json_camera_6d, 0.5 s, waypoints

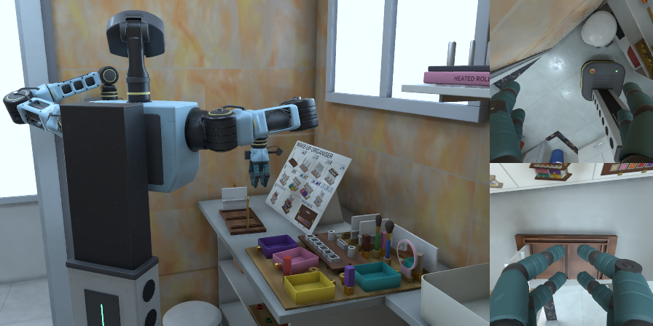R 53 73 1601, 2 98 21, 24 20 -95, 13, tips 19 -15 131, 19 14 131, -19 15 131, -19 -14 131. L -494 -102 1603, 1 98 21, 93 7 -35, 112, tips 19 66 131, 19 -66 131, -19 -66 131, -19 66 131. Base. Camera 568, -1 -98 -21
{"right": {"position": [0.053, 0.073, 1.601], "rotation": [0.970, -0.067, 0.234, 0.242, 0.201, -0.949], "gripper": 0.013, "thumb": [0.019, -0.015, 0.131], "index": [0.019, 0.014, 0.131], "middle": [-0.019, 0.015, 0.131], "ring": [-0.019, -0.014, 0.131]}, "left": {"position": [-0.494, -0.102, 1.603], "rotation": [0.358, -0.201, 0.912, 0.934, 0.066, -0.352], "gripper": 0.112, "thumb": [0.019, 0.066, 0.131], "index": [0.019, -0.066, 0.131], "middle": [-0.019, -0.066, 0.131], "ring": [-0.019, 0.066, 0.131]}, "base": [0.000, 0.000, 0.000]}

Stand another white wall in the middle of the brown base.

{"right": {"position": [0.223, 0.101, 1.454], "rotation": [0.966, -0.065, 0.248, 0.257, 0.201, -0.945], "gripper": 0.013, "thumb": [0.019, -0.015, 0.130], "index": [0.019, 0.014, 0.131], "middle": [-0.019, 0.015, 0.131], "ring": [-0.019, -0.014, 0.131]}, "left": {"position": [-0.494, -0.102, 1.603], "rotation": [0.358, -0.203, 0.911, 0.934, 0.068, -0.352], "gripper": 0.112, "thumb": [0.019, 0.066, 0.131], "index": [0.019, -0.066, 0.131], "middle": [-0.019, -0.066, 0.131], "ring": [-0.019, 0.066, 0.131]}, "base": [0.000, 0.000, 0.000]}
